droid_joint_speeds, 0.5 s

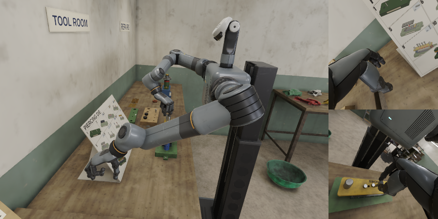R joints 85 64 -81 127 136 -70 -84, 326 -54 180, -7 3 -100, -89 46 8, 1, tips 16 33 123, 24 57 125, 6 45 63, -14 43 56. L joints 31 105 -62 120 47 -28 62, 520 420 114, 0 1 -100, -100 -4 0, 65, tips 17 -6 123, 27 -87 125, 6 -87 125, -13 -40 66. Torso joints 685. Base. Camera 272 976 633, 6 -92 -38, -99 -9 6

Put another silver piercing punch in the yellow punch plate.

[-0.01, -0.22, -0.03, 0.00, -0.12, 0.16, 0.17, 1.00, 0.000, 0.000, 0.000, 0.000, 0.000, 0.000, 0.000, 0.000, 0.000, 0.000, 0.000, 0.000, 0.00, 0.00, 0.00, 0.00, 0.00, 0.00, 0.00, 0.32, 0.000, 0.000, 0.000, 0.000, 0.000, 0.000, 0.000, 0.000, 0.000, 0.000, 0.000, 0.000, -0.001, 0.000, 0.000, 0.000]
